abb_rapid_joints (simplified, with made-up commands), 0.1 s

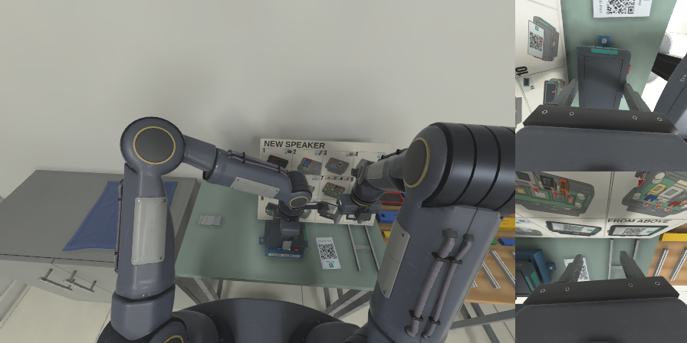R joints -29 34 -48 110 7 42 -23, 426 -274 72, 0 0 -100, 10 -99 0, 69. L joints -17 52 35 102 -49 60 -10, 365 -64 77, 0 0 -100, -100 0 0, 83. Torso joints 532. Base. Camera 53 4 695, 68 5 -73, 7 -100 0
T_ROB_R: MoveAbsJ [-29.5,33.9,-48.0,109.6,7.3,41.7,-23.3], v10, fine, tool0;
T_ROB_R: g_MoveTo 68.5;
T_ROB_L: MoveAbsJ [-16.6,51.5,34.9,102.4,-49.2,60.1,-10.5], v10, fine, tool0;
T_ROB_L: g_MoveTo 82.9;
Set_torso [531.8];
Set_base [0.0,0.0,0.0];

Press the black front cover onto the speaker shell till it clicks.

T_ROB_R: MoveAbsJ [-29.4,34.0,-48.0,109.6,7.4,41.6,-23.3], v10, fine, tool0;
T_ROB_L: g_MoveTo 73.0;
Set_base [0.0,0.1,0.0];
